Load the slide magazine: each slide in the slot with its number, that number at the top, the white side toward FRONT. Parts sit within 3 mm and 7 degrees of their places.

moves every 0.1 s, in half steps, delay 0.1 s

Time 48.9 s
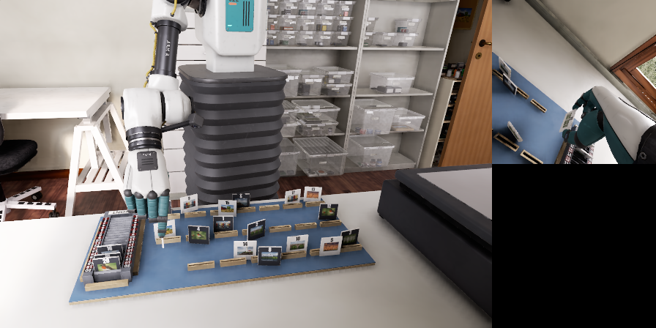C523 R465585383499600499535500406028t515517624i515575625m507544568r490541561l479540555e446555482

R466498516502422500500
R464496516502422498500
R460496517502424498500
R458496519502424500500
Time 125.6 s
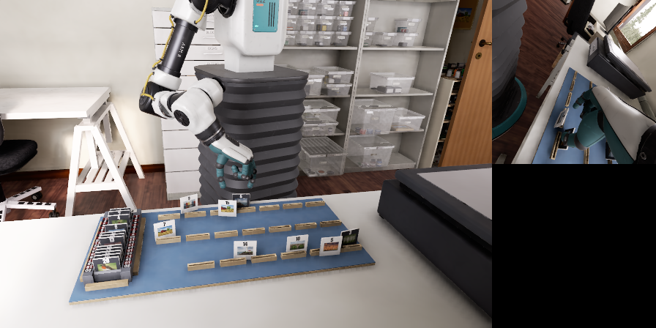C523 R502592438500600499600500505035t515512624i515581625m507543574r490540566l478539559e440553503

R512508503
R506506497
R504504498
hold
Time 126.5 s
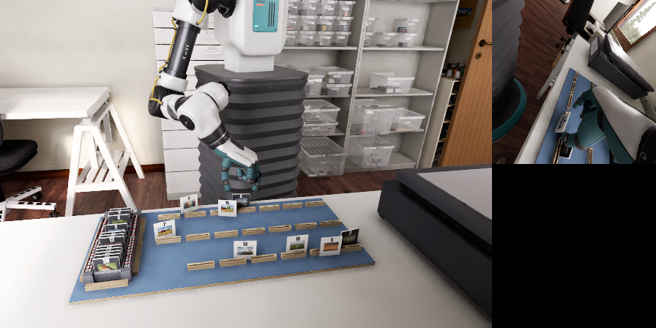C523 R504595439500600500600500505035t515512624i515581625m507543574r490540566l478539559e446556505

R502522502t500505500i500495500
R500512500
Rt500505500i500495500
Rt500504500i500497500
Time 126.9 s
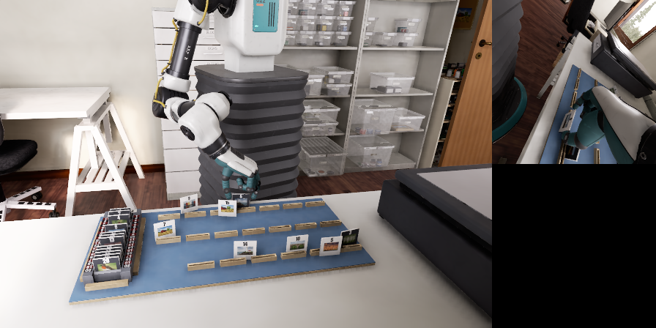C523 R504601439500600500600500505030t515515624i515577625m507543574r490540566l478539559e448557506

Ri500496500m500500499r500500499
Rm500500497r500501498l501500498
R502494502t500504499i500495499r500500497
R502478502t500505499m500500497r500500497l501500497
R500456500m500500497r500500497
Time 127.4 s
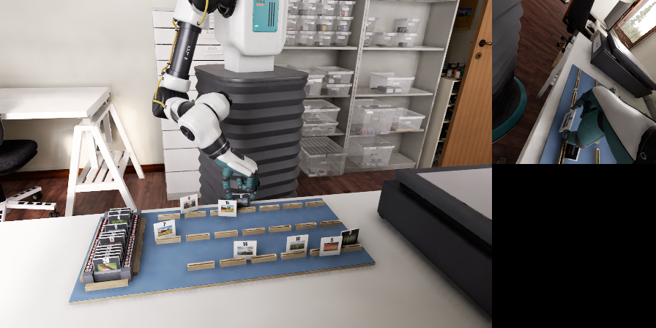C523 R504600439500600500600500505028t515517624i515575626m507543572r490540564l479539558e448557506

R491432495i501495500r500501498l500501498
R474422487500498500500
R447442474500494500500
R423470463502492500500
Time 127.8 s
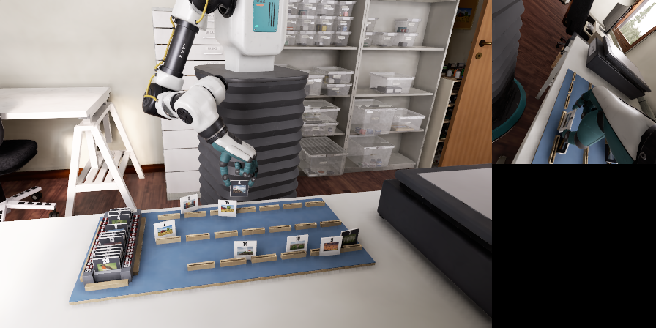C523 R502588438500600499600500505027t515517624i515575626m507543569r490541561l479540555e439553501

R404488455502490500500
R394496450500490500500
R385498445500492500500
R383498443500492500500
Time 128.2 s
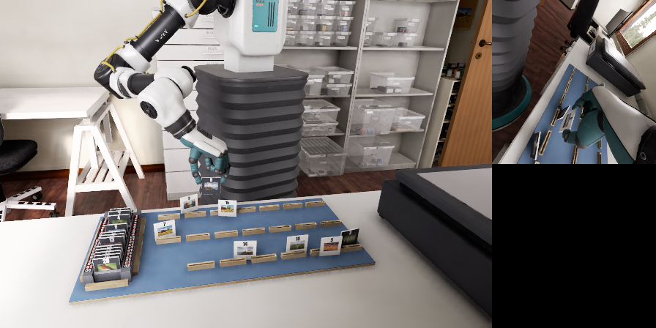C523 R483585429500600500599500512027t515517624i515575626m507543569r490541561l479540555e414530487

R378496442500492500500
R376496440500494500500
R381496443500496500500
R387496447500496502500
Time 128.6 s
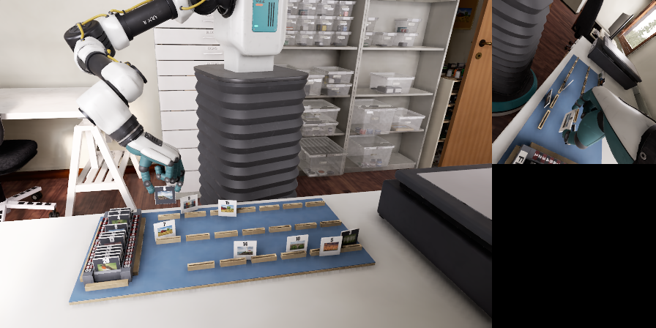C523 R457585416500600500599500517027t515517624i515575626m507543569r490541561l479540555e405511478

R406498456500496502500
R436500471
R466502484
R489504493
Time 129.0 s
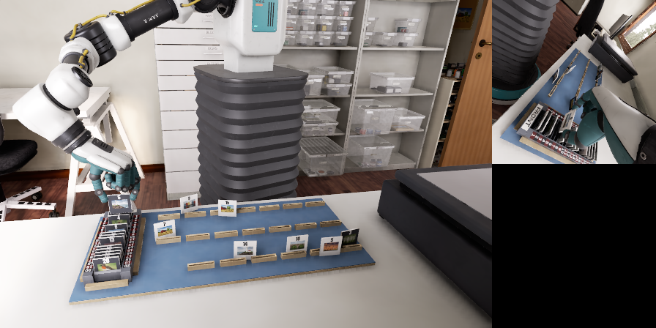C523 R437585407501600500598499519027t515517624i515575626m507543569r490541561l479540555e408513474

R502504500
R504504502
hold
hold
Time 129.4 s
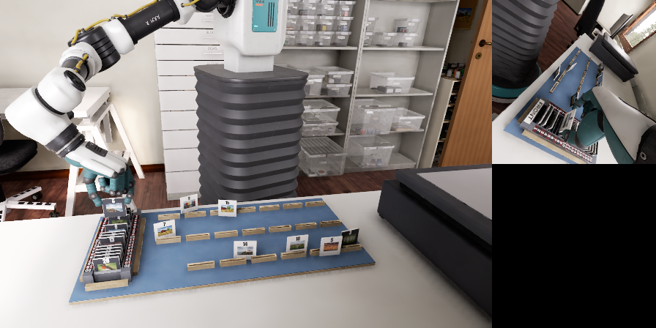C523 R435586405500600500598500519027t515517624i515575626m507543569r490541561l479540555e410515473

hold
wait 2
R504496502
hold
hold
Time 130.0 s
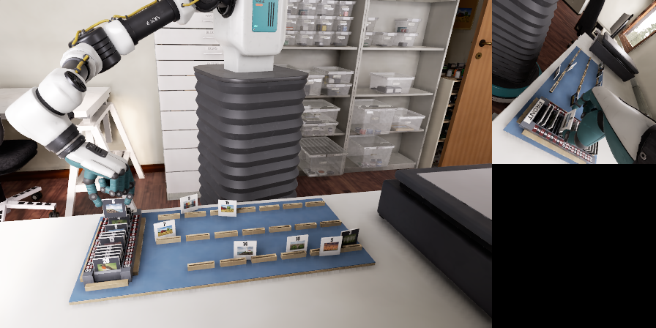C523 R436587405500600500598500519027t515517624i515575626m507543569r490541561l479540555e410516473

hold
R502512502
R502528502
R502536504
R502536502
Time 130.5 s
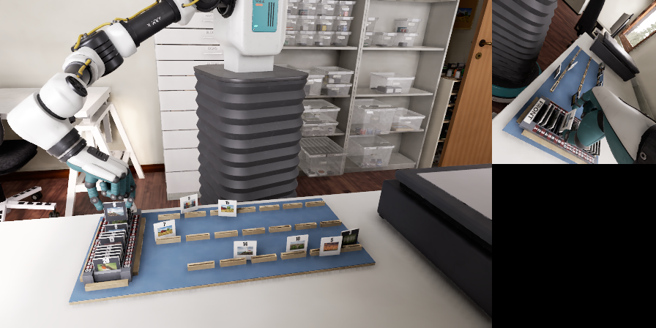C523 R436590405500600500598500519027t515517624i515575626m507543569r490541561l479540555e412519473

R502536502
R502532502
R502522502
R502512502
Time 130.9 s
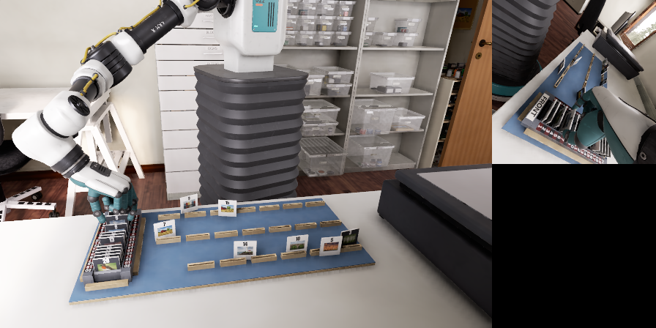C523 R436598405500600500598500519027t515517624i515575626m507543569r490541561l479540555e417525472

R500504502
hold
hold
R502496502t501503500i500496499m500500499
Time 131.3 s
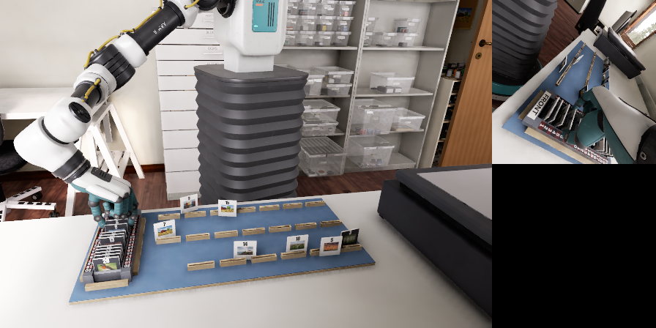C523 R436600405500600500598500519027t515517624i515575626m507543569r490541561l479540555e419526472

R502494502t500501500i500499500m500500499
R502490502t500499500i500501500m500500501
R500486502t500497500i500504500m500500501
R500472502t500495500i500505500
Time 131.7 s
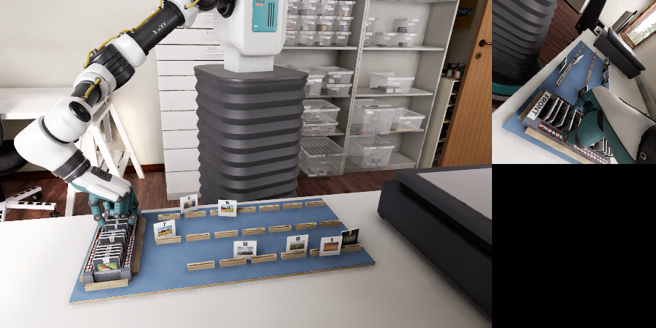C523 R436599405500600500598500519028t515516624i515576626m507543568r490541561l479540555e418526472

R510460499500502498500i500506500m500500502r500500502l500500502
R553462490500504498500t500498500i500503500m500500504l500499503
R600472480500506500500r500499503
R630482473500506500500m500500503r500500502l501499502
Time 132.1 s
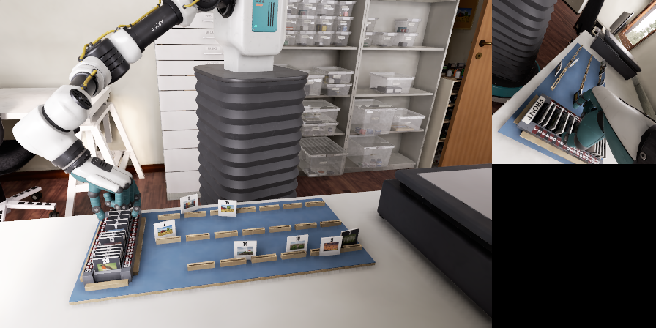C523 R439593405501600500598499518036t515512624i515581626m507543571r490541563l478540557e416523473

R633490470500508500500r500500502
R633494470500508500500l500500501
R633496470498508500500r500500501l500500501
R632496471498506502500
